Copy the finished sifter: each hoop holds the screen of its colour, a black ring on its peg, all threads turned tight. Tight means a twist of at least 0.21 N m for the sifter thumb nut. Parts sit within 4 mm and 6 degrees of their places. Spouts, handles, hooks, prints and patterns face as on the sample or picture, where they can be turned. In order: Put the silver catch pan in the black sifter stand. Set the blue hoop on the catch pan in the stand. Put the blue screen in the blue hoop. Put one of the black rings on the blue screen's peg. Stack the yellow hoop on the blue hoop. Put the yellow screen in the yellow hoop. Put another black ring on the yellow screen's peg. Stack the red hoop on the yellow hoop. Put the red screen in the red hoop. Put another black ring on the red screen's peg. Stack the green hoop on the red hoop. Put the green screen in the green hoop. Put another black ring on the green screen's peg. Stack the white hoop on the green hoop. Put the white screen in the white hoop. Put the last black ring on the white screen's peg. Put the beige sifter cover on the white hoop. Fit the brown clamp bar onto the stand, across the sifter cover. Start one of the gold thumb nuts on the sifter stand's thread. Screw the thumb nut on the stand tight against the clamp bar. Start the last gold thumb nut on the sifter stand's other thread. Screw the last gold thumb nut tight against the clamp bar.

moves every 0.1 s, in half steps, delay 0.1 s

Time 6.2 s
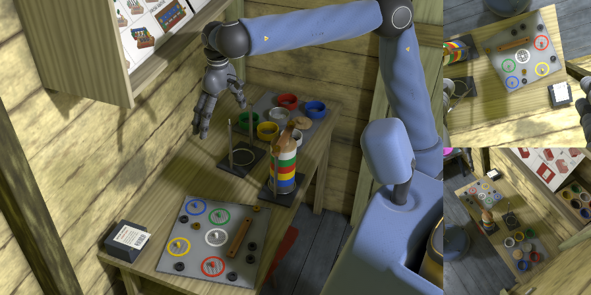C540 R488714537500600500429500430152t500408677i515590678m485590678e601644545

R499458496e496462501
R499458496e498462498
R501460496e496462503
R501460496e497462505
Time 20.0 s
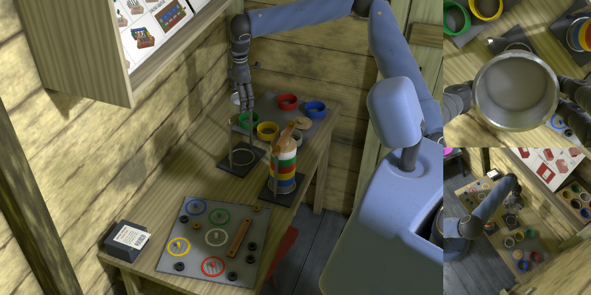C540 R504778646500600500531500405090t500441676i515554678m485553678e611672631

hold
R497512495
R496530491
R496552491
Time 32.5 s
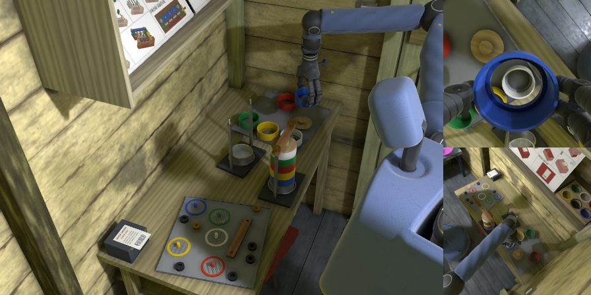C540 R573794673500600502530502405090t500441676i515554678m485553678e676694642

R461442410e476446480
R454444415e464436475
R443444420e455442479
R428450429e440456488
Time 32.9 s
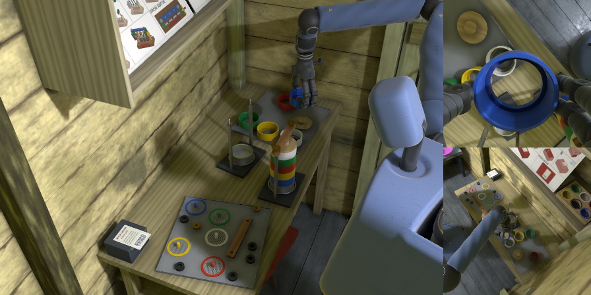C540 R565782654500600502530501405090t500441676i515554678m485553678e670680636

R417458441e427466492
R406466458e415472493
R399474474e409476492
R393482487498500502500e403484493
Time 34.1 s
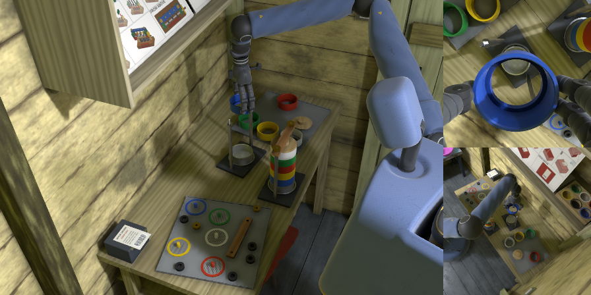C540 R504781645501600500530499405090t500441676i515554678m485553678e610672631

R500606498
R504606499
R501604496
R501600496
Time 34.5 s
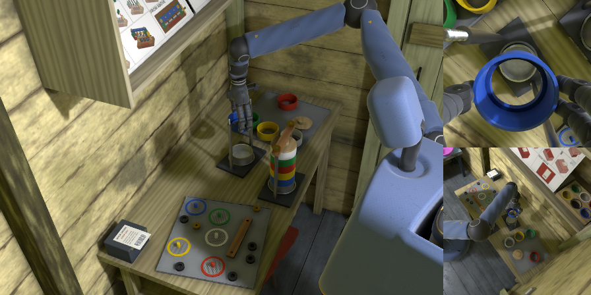C540 R502804645500600500530500405090t500441676i515554678m485553678e607686638

R501592496e486554519
R504578497e484546513
R502560498
R502538498
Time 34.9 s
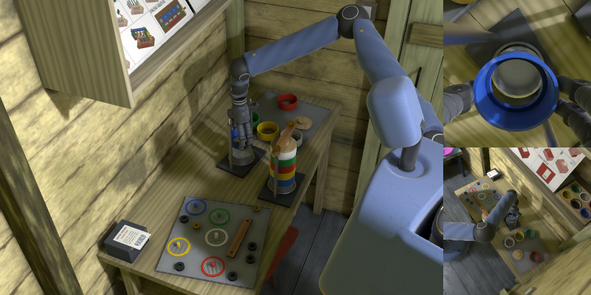C540 R502826645500600500530500405090t500441676i515554678m485553678e603698642

R502524498e498534513
Re500528510
R502502498
hold
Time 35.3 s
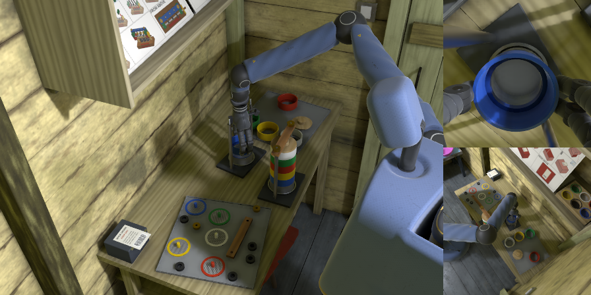C540 R503832645500600500530500405090t500441676i515554678m485553678e603704644

hold
hold
R499498494
R501502494
R501504494
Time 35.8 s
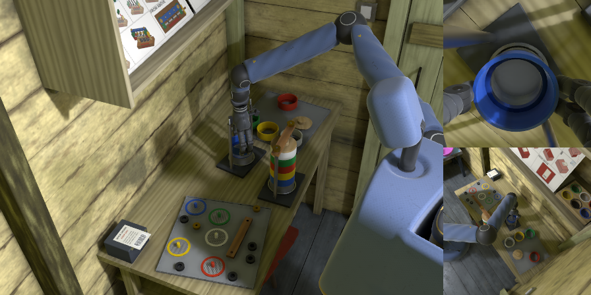C540 R502833645500600500530500405090t500441676i515554678m485553678e603704644

R499504494
R499504496
R501504496
R502506498
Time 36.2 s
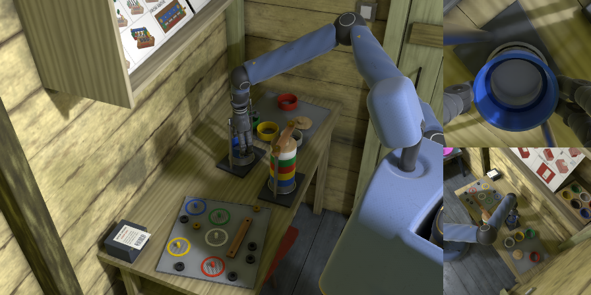C540 R502834645500600500530500405090t500441676i515554678m485553678e603705645

R500506498
R499506496
R501506496
R502506498
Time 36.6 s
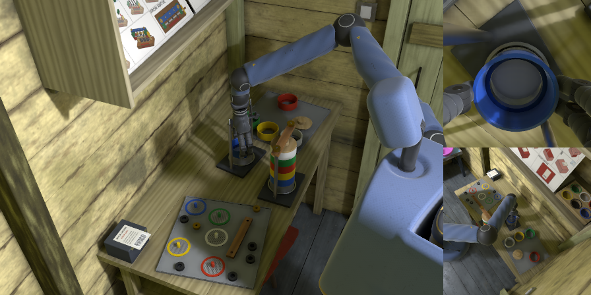C540 R502836645500600500530500405090t500441676i515554678m485553678e602706645

R502496498
hold
R500498498
hold
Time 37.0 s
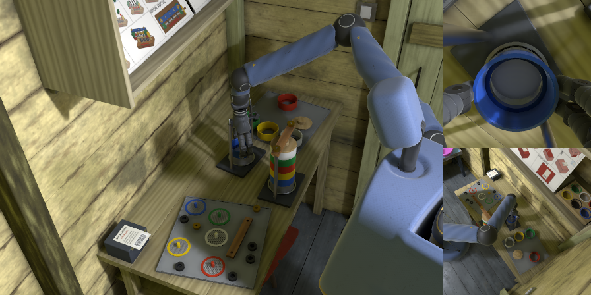C540 R502836645500600500530500405090t500441676i515554678m485553678e602706645

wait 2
Rt500507500i500494500m500494500
R502498498500498500500t500500499i500499500m500499500
Rt500498500i500502500m500502500
R500494498t500498500i500503500m500503500
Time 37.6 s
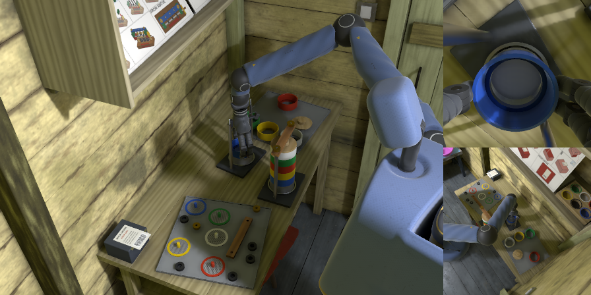C540 R503836645500600500531500405092t500439676i515555678m485553678e602706645

R499480496t500497500i500504500m500504500
R499462496500502500500t500494500i500508500m500509500
R500438498t500496500
R500418498t500508501i500495500m500495500
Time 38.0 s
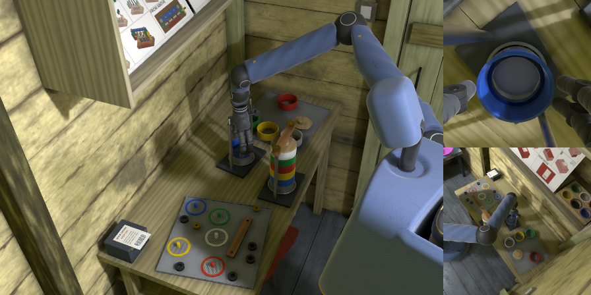C540 R502831644500600500530500405103t500434676i515561678m485560678e603704645

R500402498t500517501i500488500m500489500e509450484
R499396496i500488500m500489500e508444480
R499392496i500488500m500488500e508448480
R500392498i500488500m500488500e508452480
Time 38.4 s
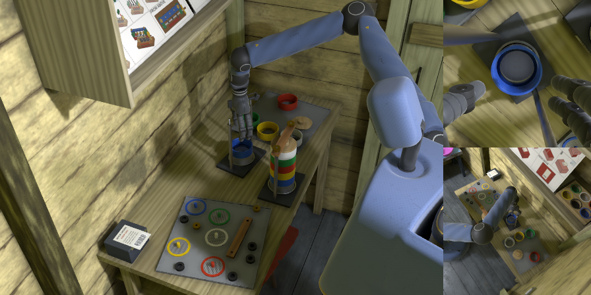C540 R502810644499600500530500405080t500449677i515551678m485551678e607693641

R500392498t500502500i500488500m500488500e505450476
R499396496t500510500i500488500m500488500e501452475
R491402484t500512500i500488500m500488500e488440464
R479412468t500512500i500488500m500487500e476432452
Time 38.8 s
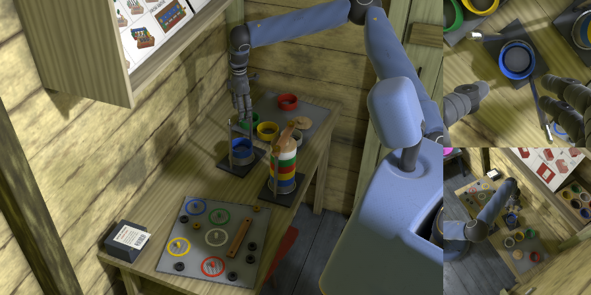C540 R502786644499600500530500405059t500455677i515537678m485537679e610681636

R462436442t500513499i500488500m500487499e461452459
R448462423t500513499i500488500m500487499e449478470
R442490416t500513500i500495500m500494500e442496475
R442506414t500511500i500495500m500495500e439506480
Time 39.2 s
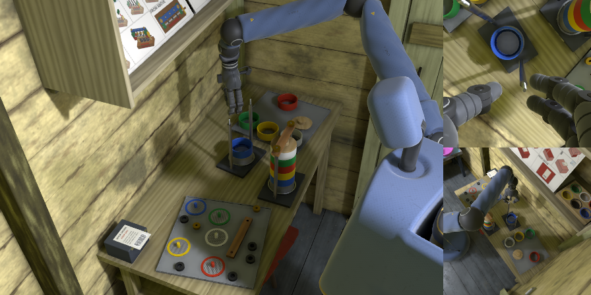C540 R493775631500600500530500405029t500471677i515523678m485522678e603670627

R444522414t500502499i500497499e438516484
R446534417t500504498i500492499m500493499e438524488
R451546422t500502500i500499500m500499500e439530490
R452556424t500507499i500497499m500497499e437536492
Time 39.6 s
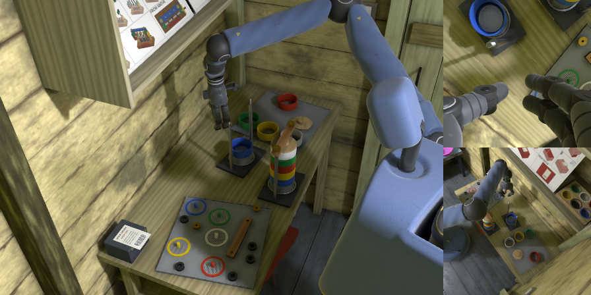C540 R480781613500600501530500405016t500478676i515518677m485517678e589671622

R455564430t500500501i500502501m500502501e440542494
R458570435t500499501e442546494
R461574439e442550494
R463576440m500501500e443552493
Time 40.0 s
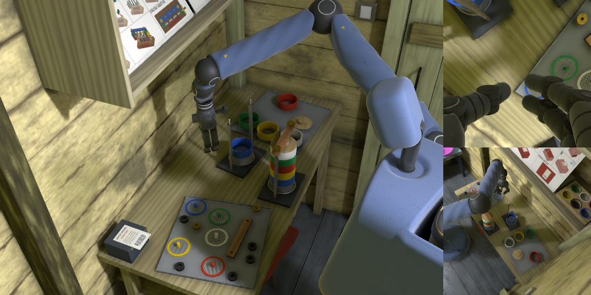C540 R470797598501600500530500405016t500480676i515519678m485518678e575679620

R464578442e443554491
R464578442e443560491
R464578444e444572495
R466578446
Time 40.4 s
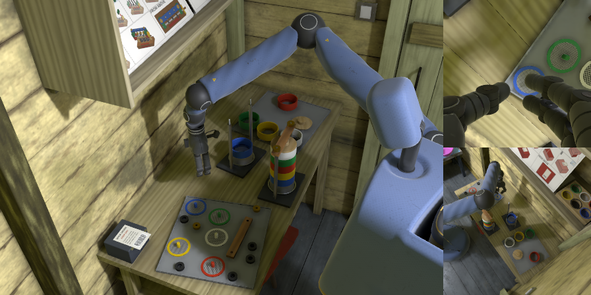C540 R462815586501600500530500405016t500480677i515519678m485518678e561690617

R469578449
R475574456
R481564469
R490554480
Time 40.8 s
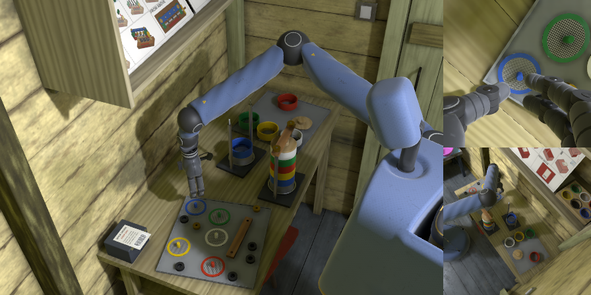C540 R455832576501600500530500405016t500480677i515519678m485519678e550704614

R496536491e487528498
R499522496e494516499
R500508498
hold
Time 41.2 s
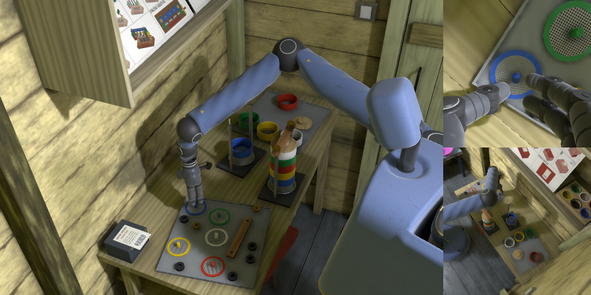C540 R454840575500600500530500405016t500480677i515519678m485519678e546710613

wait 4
R502498498
hold
hold
R498504500
R496510503
R496514501
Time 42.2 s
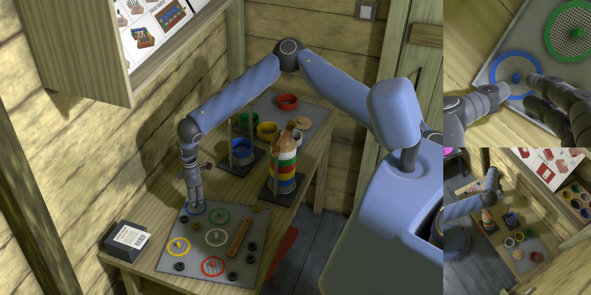C540 R454841575500600500530500405016t500480677i515519678m485519678e546711613

R498518500
R500520498
R500518498
R500512498
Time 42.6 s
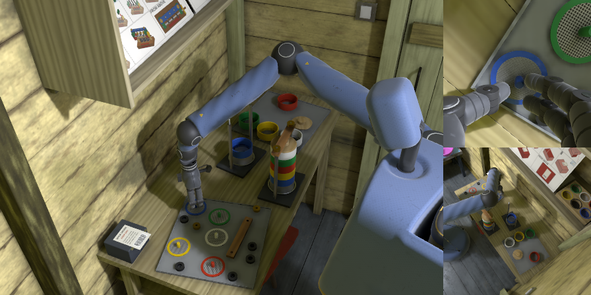C540 R453845576500600500530500405016t500480677i515519678m485519678e545714613

R499510496t500505500i500495500m500496500
R499506496i500494500m500495500
Rt500506500i500494500m500495500
Rt500506500i500494500m500495500
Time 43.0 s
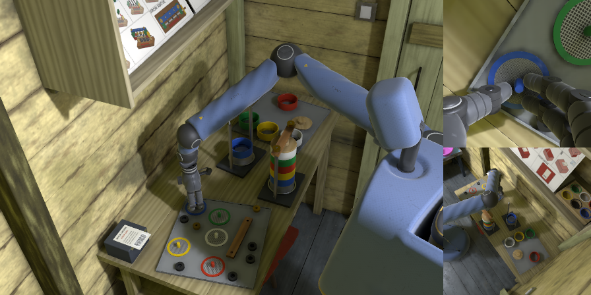C540 R453848576500600500530500405010t500483677i515516679m485516678e545716613

R502498498t500501500i500499500m500495500
Ri500499499m500495500
Rt500502499i500497499m500498500
Rt500506498i500495498m500499499
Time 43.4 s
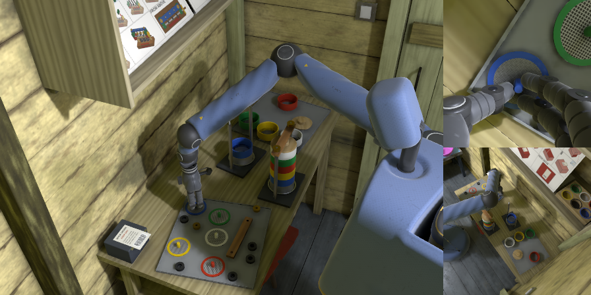C540 R453848576500600500530500405005t500485677i515514679m485510678e545716613

Rt500508497i500493498m500498498
hold
hold
R500482498i500492497
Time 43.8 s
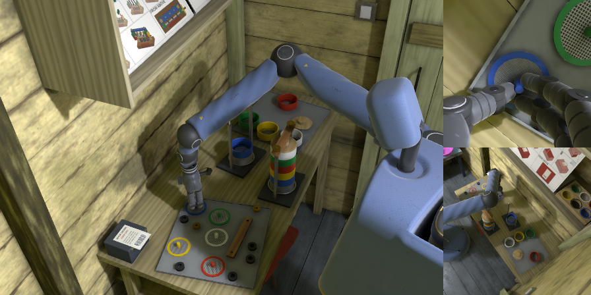C540 R453848576500600500530500405001t500487677i515514679m485508677e545716613

R500462498
R500438498e510466498
R502418498e513452495
R502404498e514444491
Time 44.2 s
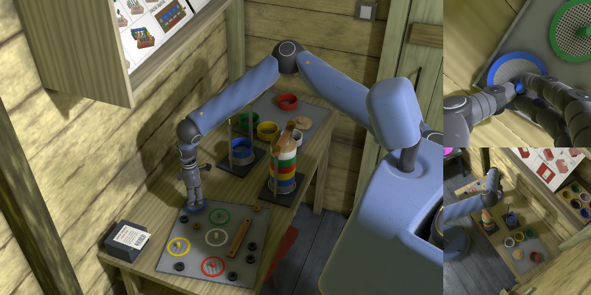C540 R453840576500600500530500405001t500487676i515514679m485508676e546711613

R500396498e516444491
R502394500e518442490
R506394499e522440489
R512394500e527442490
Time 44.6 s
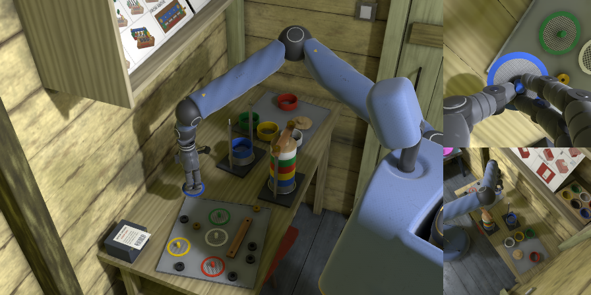C540 R454818576499600500530501405001t500488676i515514679m485508676e551697612

R521398502e532444496
R534400507e543440499
R547406511e556420493
R566424513e566428501
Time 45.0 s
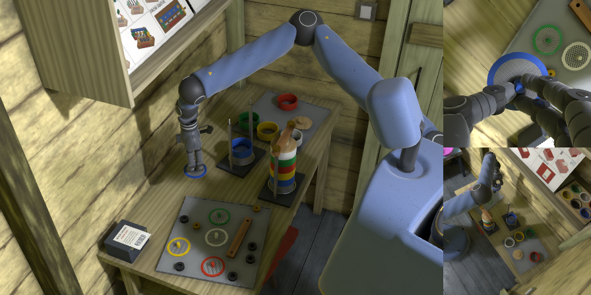C540 R459796577499600501530501405001t500488676i515514679m485508676e560683611

R579438515e576452521
R590458520e581472537
R597470523e586480542
R599474523e588486541
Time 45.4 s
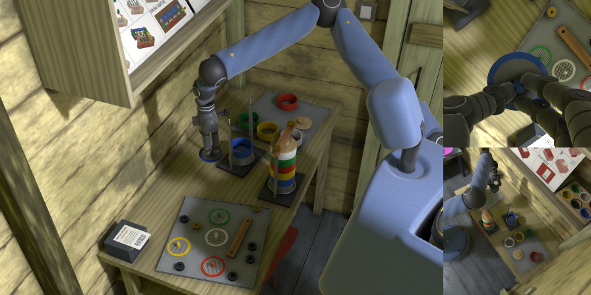C540 R476782581499600501530501405001t500488676i515514679m485508676e578670614

R597474525e589490537
R590472539e591490535
R582474553e588494533
R565478570e579494525
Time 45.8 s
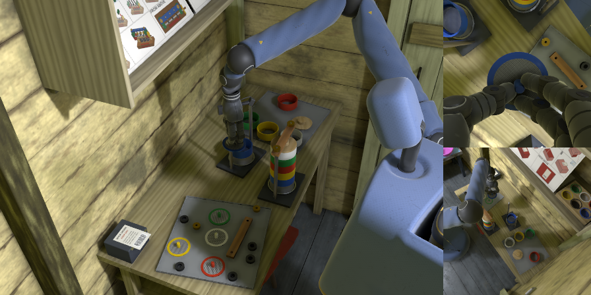C540 R497776588499600501530501405001t500488676i515514679m485508676e599666623

R546484587e566478503
R522488596e542478494
R504490597e519496502
R488496600e500508508
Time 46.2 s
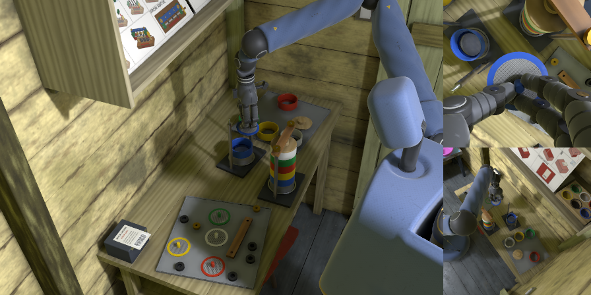C540 R508773607499600500530500405001t500488676i515514679m485508676e614662624

R480500600e485512507
R475508599e477518507
R474518595t500504499e469524508
R478540580e470544522
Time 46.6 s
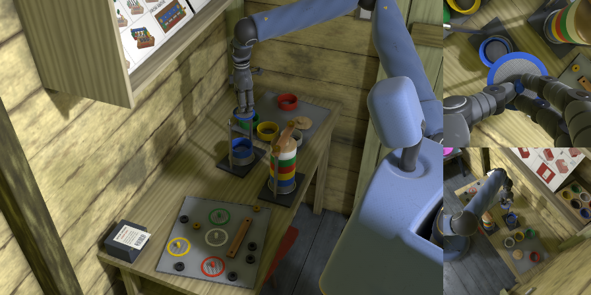C540 R504773630500600499530499405001t500488676i515514679m485508676e612664626

R482564563e472558532
R489588537
R494598511
R500604498
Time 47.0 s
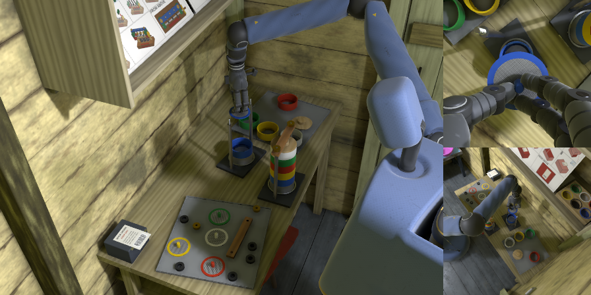C540 R501787645500600499530499405001t500487677i515514679m485508676e607674631

R501602494e483558528
R499596494e486570531
R499590496e491584537
R502574498
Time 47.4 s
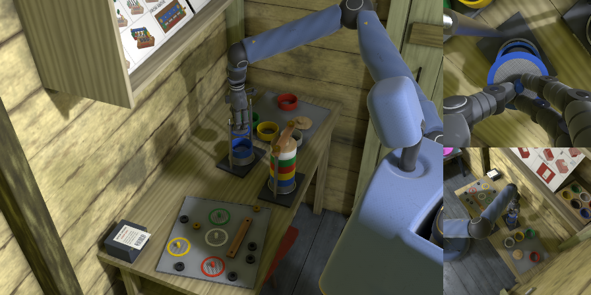C540 R500810645500600500530500405001t500487677i515514679m485508676e603687638

R501556496
R501536494
R501522496
R500510498
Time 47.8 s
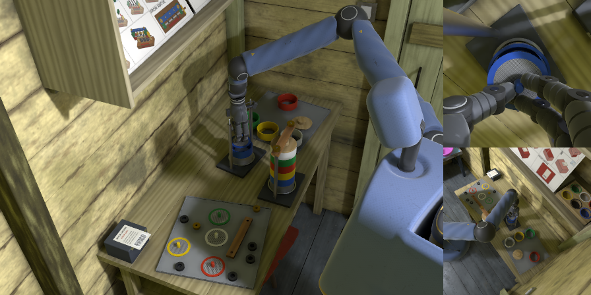C540 R500824645500600500530500405001t500487677i515514679m485508676e602698642

hold
hold
R501496496
hold
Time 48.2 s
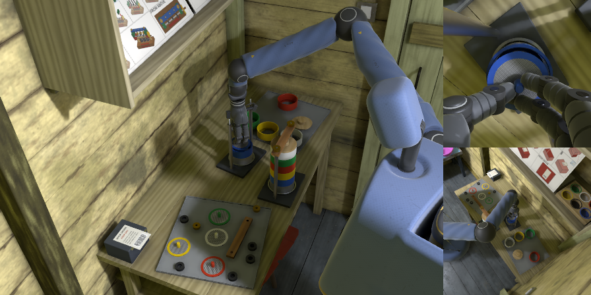C540 R500825645500600500530500405001t500487677i515514679m485508676e602699642

R502500498
R502506498
R502514498
R504516497
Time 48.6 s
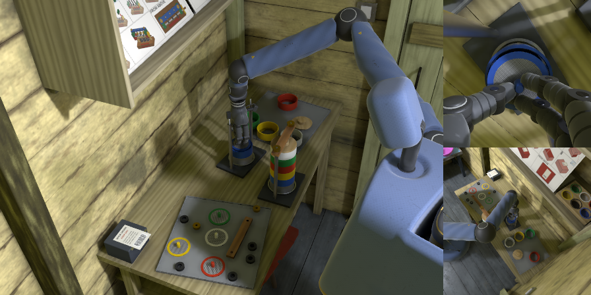C540 R501827645500600500530500405001t500487677i515514679m485508676e602699642

R502518498
R501520496
R501520496
R500518498
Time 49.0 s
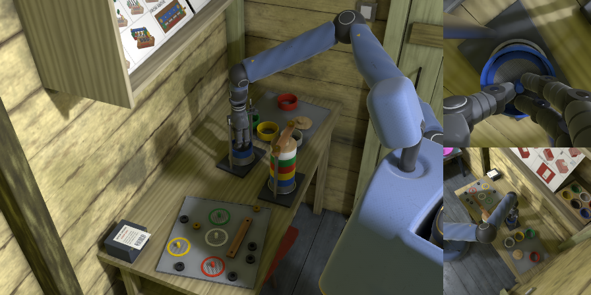C540 R501832645500600500530500405001t500487677i515514679m485508676e602702643

R500514498
R502508498
R502502498
hold
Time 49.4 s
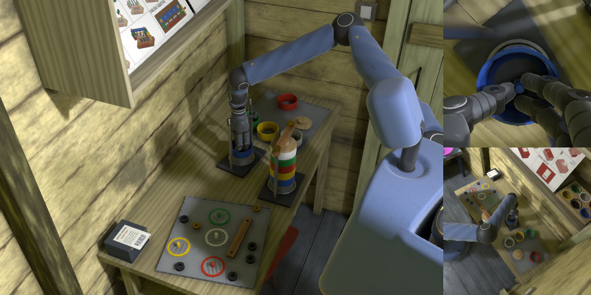C540 R501835645500600500530500405001t500487677i515514679m485508676e601705644

hold
Rt500502499i500496498
R499498496500498500500t500499500i500499500
Rt500498500i500502500m500502500
Rt500497500i500503500m500503500
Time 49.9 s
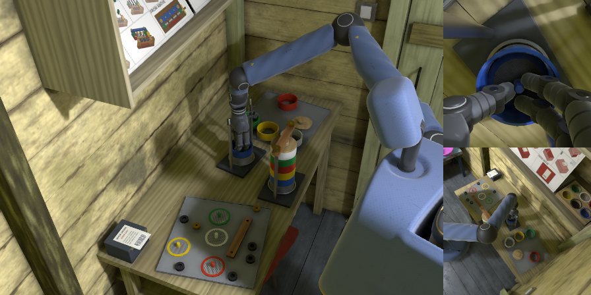C540 R501835645500600500531500405002t500486677i515514679m485508676e601705644

Rt500497500i500504500m500505500
R502494498
R500480498500502500500i500501500e497490496
R500462498
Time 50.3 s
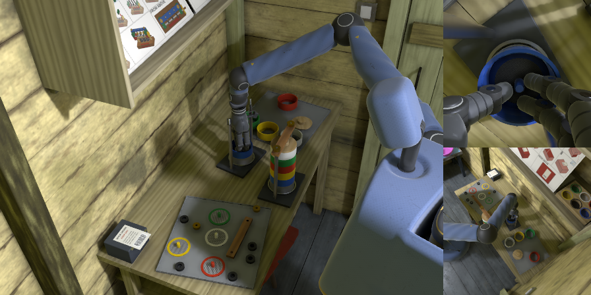C540 R501835645500600500531500405009t500483677i515518679m485512676e601705644

R499436496i500499499m500502501
R501416496t500496499i500502499m500506501
R500400498t500488499i500510499m500515501e511452483
R500396498t500488500i500511500m500514501e508446480
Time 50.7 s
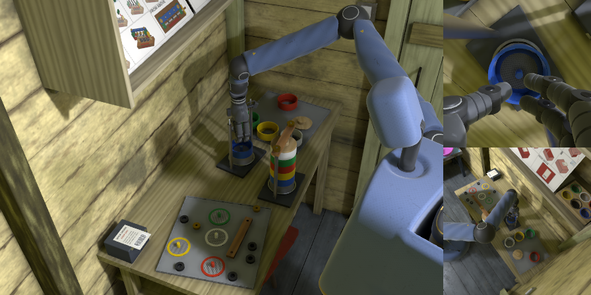C540 R501820645500600500530500405014t500481677i515518678m485516677e604697642

R498390498i500508500e508448478
R500392498t500497500e508450478
R500394498e505452476
R497392495e501452473
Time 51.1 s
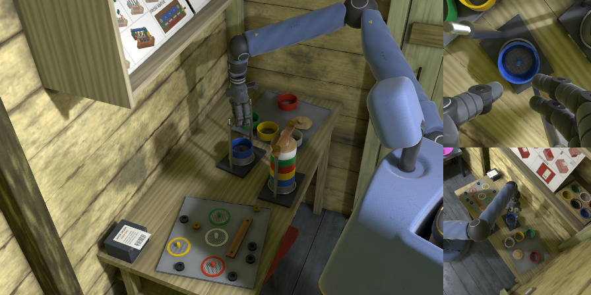C540 R501796645499600500530500405035t500470677i515528678m485528678e607685637

R491404475e492456473
R483418455e481456469
R471444428500504498500e469450457
R463470410500506500500e461462459
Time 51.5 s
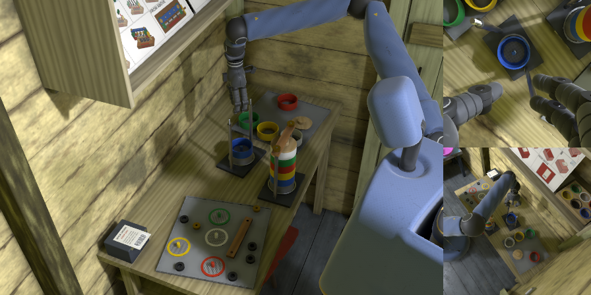C540 R498777639499600500529500404035t500470676i515528678m485528678e607673631

R457490401500506500500e456486474
R458508402500506500500e450506486
R455524407500506500500e445516489
R453532412498506500500e441522490
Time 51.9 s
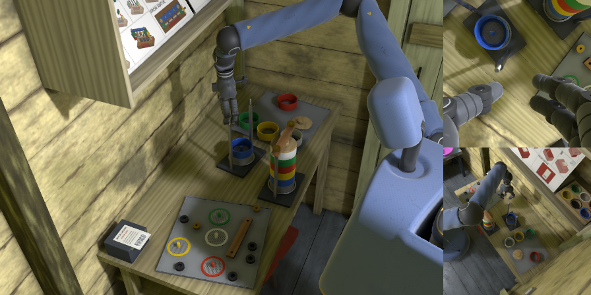C540 R489777617500600500525500403035t500470676i515528678m485528678e598667623

R452540416498506500500e437528490
R451550418498506500500e432534489
R450558424500506500500
R451562430500506502500
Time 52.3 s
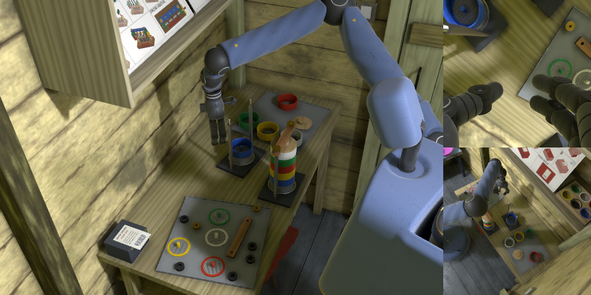C540 R478787600501600500520500402035t500470676i515528678m485528678e584672620

R452566434498508502500
R450568437498508502500
R451568439500508502500e430548479
R452570436500506500500e429548474
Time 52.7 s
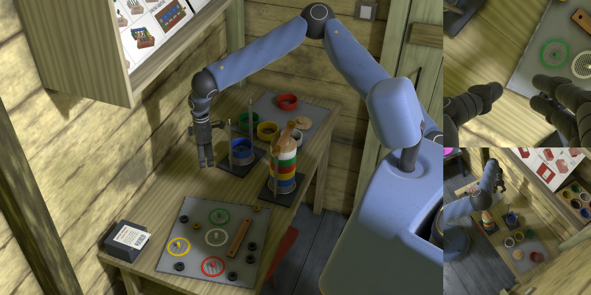C540 R466803586500600500514500401035t500470676i515528678m485528678e568682617

R450568437500506502500e432554475
R450570437500506502500e432564477
R453570440500506502500e434574479
R455570440498506502500e438572476
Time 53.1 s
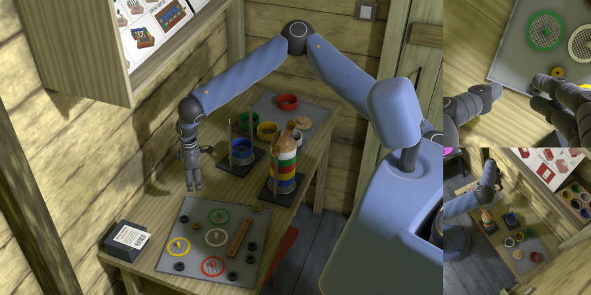C540 R455819573501600500509500400035t500470676i515528678m485528678e552693611

R458570445500506502500e443564471
R464566452500506502500e449556470
R474562462
R485550478500502502500
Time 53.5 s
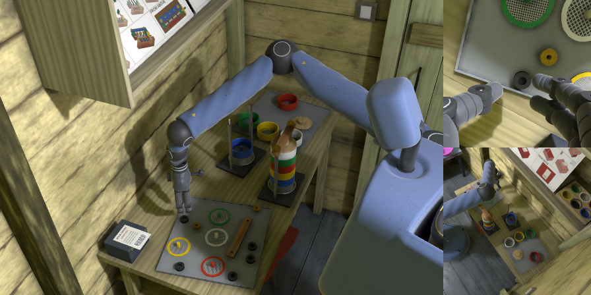C540 R446835562500600500505500400035t500470676i515528678m485528678e539707604

R494538491
R499524496
R502510498
hold
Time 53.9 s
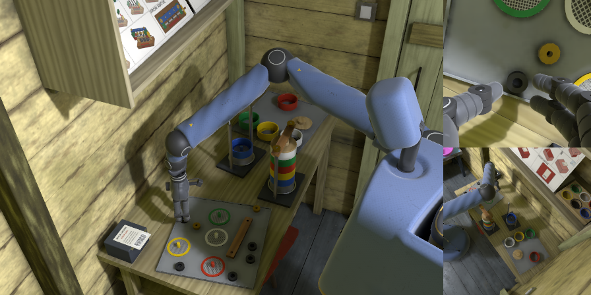C540 R445843560500600500504500400035t500470676i515528678m485528678e536714603

R499498496
hold
R500498498
hold
R500500500
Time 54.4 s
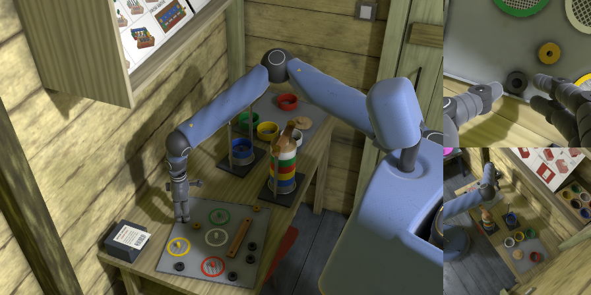C540 R444843560500600500504500400035t500470676i515528678m485528678e536714603

R500506500
R500512500
R500516498
R500520498
